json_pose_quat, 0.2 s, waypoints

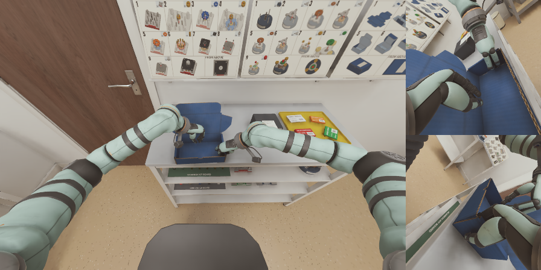R 453 -95 25, 24 0 -97, 3 100 1, 4, tips 12 33 104, 19 49 105, 2 50 105. L 483 23 82, 5 0 -100, -49 87 -3, 2, tips 12 -32 105, 18 -47 106, 3 -47 105. Base. Head 0 45. Camera 118 -1 549, 65 0 -76, 0 -100 0
{"right": {"position": [0.453, -0.095, 0.025], "rotation": [0.122, 0.014, 0.992, 0.002], "gripper": 0.004, "thumb": [0.012, 0.033, 0.104], "index": [0.019, 0.049, 0.105], "middle": [0.002, 0.050, 0.105]}, "left": {"position": [0.483, 0.023, 0.082], "rotation": [0.025, -0.251, 0.968, -0.008], "gripper": 0.002, "thumb": [0.012, -0.032, 0.105], "index": [0.018, -0.047, 0.106], "middle": [0.003, -0.047, 0.105]}, "base": [0.000, 0.000, 0.000], "head": [0.001, 0.780]}

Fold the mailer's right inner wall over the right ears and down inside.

{"right": {"position": [0.467, -0.095, 0.025], "rotation": [0.122, 0.008, 0.992, 0.002], "gripper": 0.000, "thumb": [0.014, 0.059, 0.090], "index": [0.017, 0.035, 0.100], "middle": [0.004, 0.039, 0.099]}, "left": {"position": [0.494, 0.015, 0.103], "rotation": [0.035, -0.312, 0.949, -0.014], "index": [0.018, -0.047, 0.105]}, "base": [0.000, 0.001, 0.000]}
